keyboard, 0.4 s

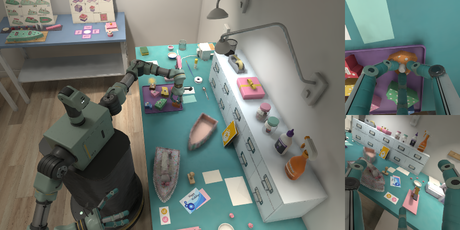R -178 1029 353, 88 7 48, 47 12 -88, 142, tips 0 -82 147, 71 41 147, -71 41 147. L 78 1252 1210, 0 100 0, 56 0 -83, 18, tips 0 18 146, 14 -8 146, -14 -9 146. Base. Camera 1304, 3 76 65, 100 -3 0

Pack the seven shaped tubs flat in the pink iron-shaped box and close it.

L> x4 thumb 0 -5 0 index -4 2 0 middle 3 2 0
